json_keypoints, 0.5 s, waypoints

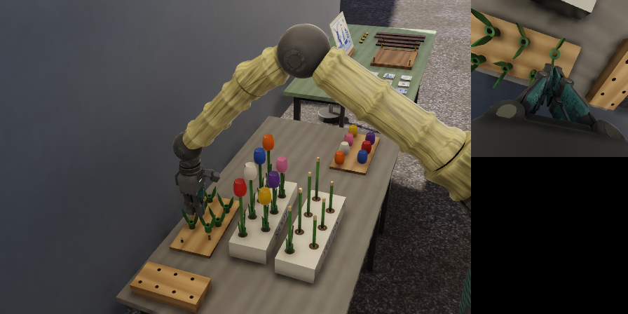R 763 -597 125, 0 0 -100, 38 93 0, 3. Base. Camera 619 574 1043, 1 -85 -53, -100 3 -5
{"arm": {"points": [763.0, -597.6, 245.1, 758.7, -607.7, 125.1, 767.3, -586.6, 125.2]}, "base": [0.0, 0.0, 0.000]}

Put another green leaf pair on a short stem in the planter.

{"arm": {"points": [733.5, -590.1, 436.0, 726.0, -596.0, 316.0, 741.0, -582.9, 316.1]}}
